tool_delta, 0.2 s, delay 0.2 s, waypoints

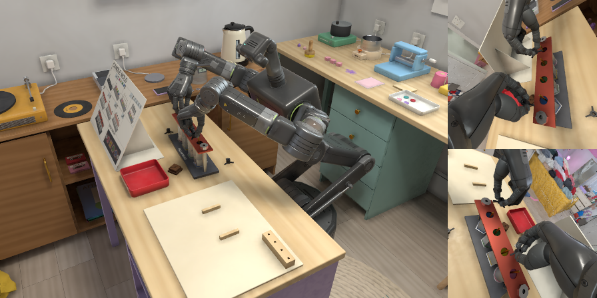R -151 700 1268, 0 100 0, -47 0 -88, 7, tips 15 36 124, 24 58 125, 6 57 125, -10 43 56, -22 42 51. L -103 707 1121, 0 100 -1, 81 -1 -58, 8, tips 15 -34 124, 23 -56 125, 6 -57 125, -10 -43 56, -22 -41 52. Base. Camera 878, 0 57 82, 100 0 0

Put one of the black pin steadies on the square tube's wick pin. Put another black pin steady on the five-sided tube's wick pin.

R491501505500500500493t501510497i499495498m501495498r500499500l501500500 L507499500500500500492t501492498i499504499m500503498r500500500l501501501 B500500500
